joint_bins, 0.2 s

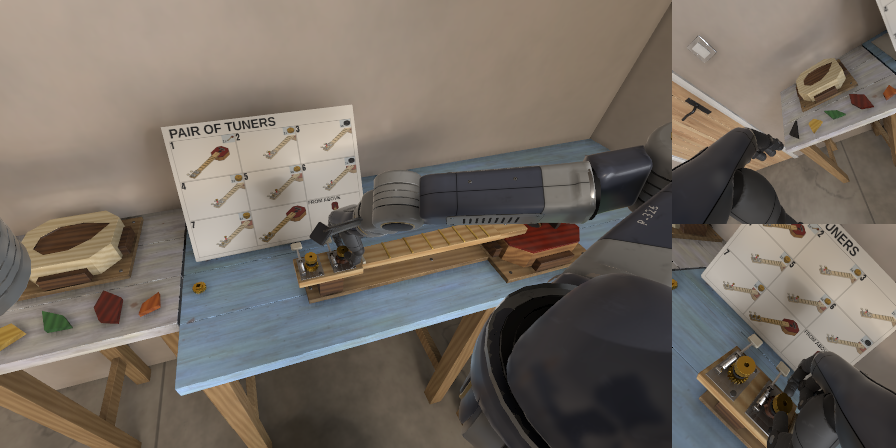R joints 75 101 -101 120 61 -54 63, 448 -280 899, 0 0 -100, 100 -8 0, 9, tips 18 30 106, 18 64 108, 6 44 64, -10 41 57, -22 41 51. L joints -17 110 71 105 -77 -102 -86, 424 388 1068, 0 0 -100, -100 0 0, 96, tips 15 12 123, 21 -106 124, 4 -106 125, -13 -107 122, -28 -104 102. Torso joints 504. Base. Camera 103 -45 1370, 62 -38 -69, -53 -85 0

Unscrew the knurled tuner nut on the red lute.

139 131 125 117 171 164 43 0 128 128 128 128 128 128 128 128 128 128 129 128 128 128 128 128 128 128 128 128 128 128 255 128 128 128 128 128 128 128 128 128 128 128 128 128 128 128 128 128 128 128
